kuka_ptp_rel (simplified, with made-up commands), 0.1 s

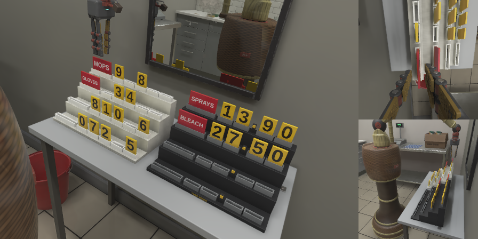R joints -40 49 23 56 0 52 -66, 615 486 1002, 1 1 -100, -96 -26 -1, 30. Torso joints 389. Base. Camera 131 -399 1272, 65 58 -49, 71 -69 13

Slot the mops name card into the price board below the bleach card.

PTP_REL {A1 0.00, A2 0.17, A3 0.03, A4 -0.08, A5 0.00, A6 -0.12, A7 0.00}
